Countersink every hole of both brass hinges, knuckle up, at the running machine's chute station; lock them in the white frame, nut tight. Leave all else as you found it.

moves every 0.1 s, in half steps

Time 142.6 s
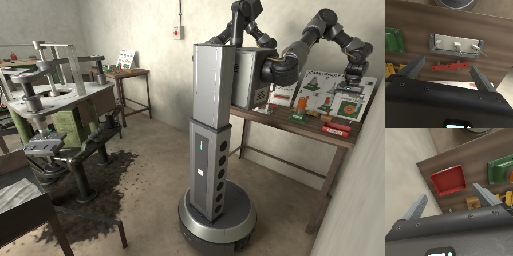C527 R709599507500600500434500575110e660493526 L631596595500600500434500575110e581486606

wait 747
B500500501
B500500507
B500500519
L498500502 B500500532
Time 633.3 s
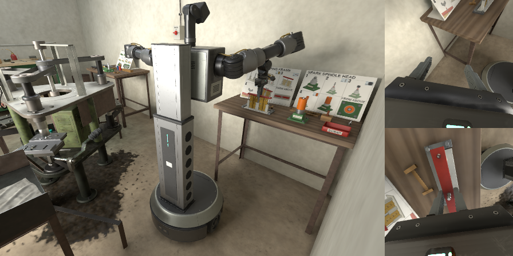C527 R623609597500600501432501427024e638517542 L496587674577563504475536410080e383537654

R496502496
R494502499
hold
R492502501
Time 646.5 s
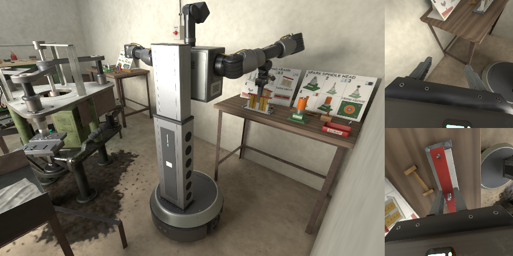C527 R623609597499600500431500428024e639519542 L496587674577563504475536410080e383537654

hold
hold
hold
hold
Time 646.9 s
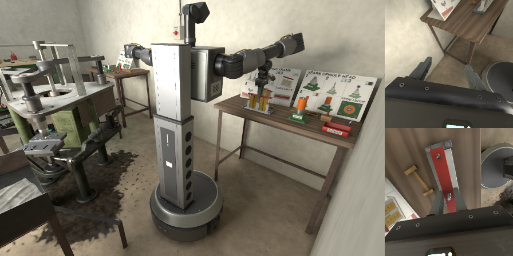C527 R623609597499600500431500428024e639519542 L496587674577563504475536410080e383537654

hold
hold
hold
hold
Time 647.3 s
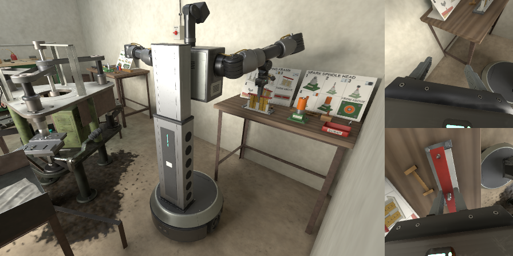C527 R623609597499600500431500428024e639519542 L496587674577563504475536410080e383537654

hold
hold
R502500500500500500516
hold
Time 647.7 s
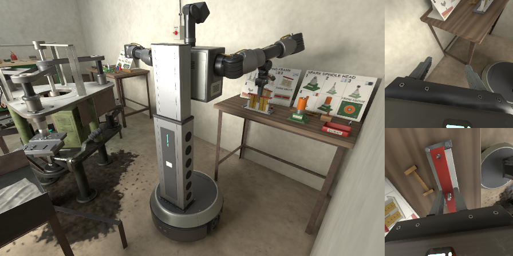C527 R623609597499600500431500428026e639519542 L496587674577563504475536410080e383537654

hold
hold
R498498500
R498484500500502500500
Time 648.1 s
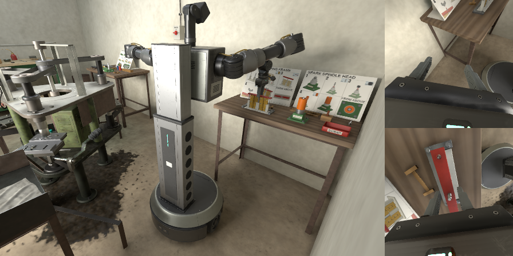C527 R623609597499600500431500428040e639519542 L496587674577563504475536410080e383537654

R500466500
R500438500500502500500e485446491
R500416500e479428488
R500402500e475424486
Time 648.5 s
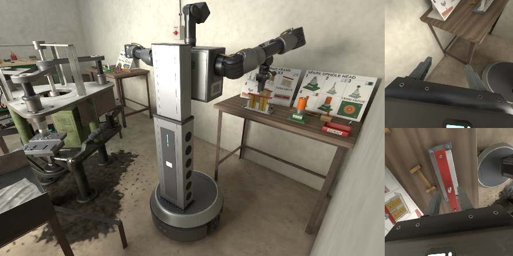C527 R623598597499600500430500428040e636510540 L497587674577563504475536410080e383537654

R500406500e472428485
R500426500e473440489
R500448500
R500474500
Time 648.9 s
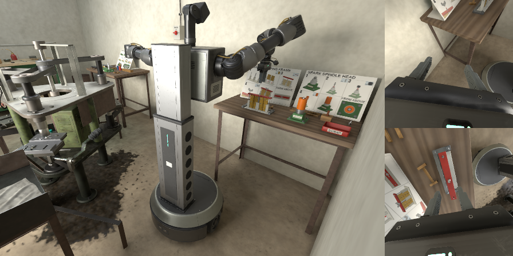C527 R623583597500600500430500428040e632498538 L496587674577563504475536410080e383537654

hold
hold
hold
hold
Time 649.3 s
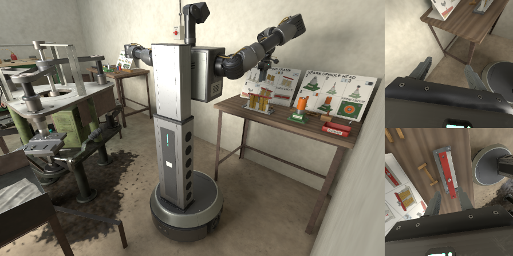C527 R623582597499600500430500428040e631498538 L497587674577563504475536410080e383537654

hold
hold
hold
hold
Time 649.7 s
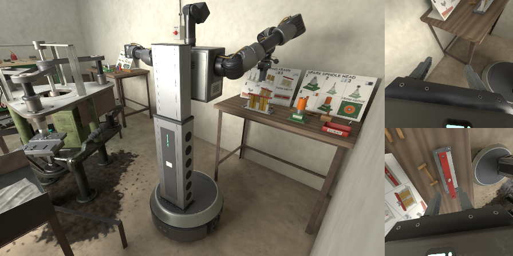C527 R623582597499600500430500428040e631498538 L496587674577563504475536410080e383537654

hold
hold
hold
hold
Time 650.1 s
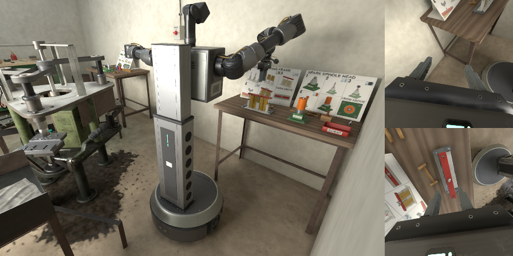C527 R623582597499600500430500428040e631498538 L496587674577563504475536410080e383537654

hold
hold
hold
hold
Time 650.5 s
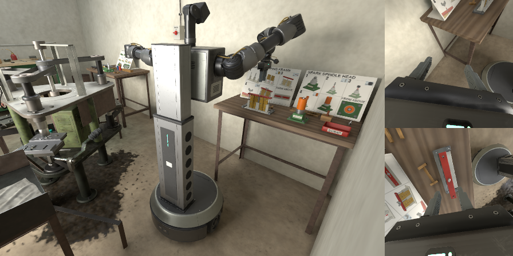C527 R623582597499600500430500428040e631498538 L496587674577563504475536410080e383537654

hold
hold
hold
hold
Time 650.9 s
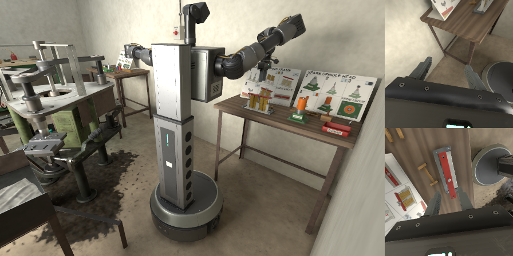C527 R623582597499600500430500428040e631498538 L496587674577563504475536410080e383537654

hold
hold
hold
hold
